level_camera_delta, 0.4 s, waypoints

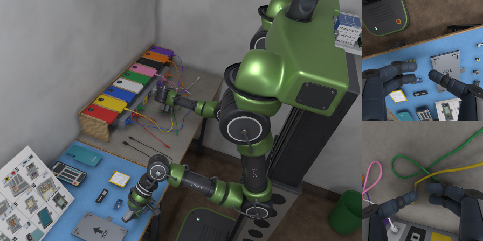R 20 1046 1234, 5 95 31, -38 30 -88, 15, tips 0 -16 128, 12 14 129, -12 16 129. L -73 941 494, -7 100 2, -67 -3 -74, 18, tips 0 18 129, 12 -17 131, -12 -17 131. Base. Camera 1063, 6 68 73, 100 -9 0

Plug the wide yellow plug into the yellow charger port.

R481490511487502505504t500498502i500503502m500501502 L500500500500500500499t500500500i500501500m500500500 B500500500
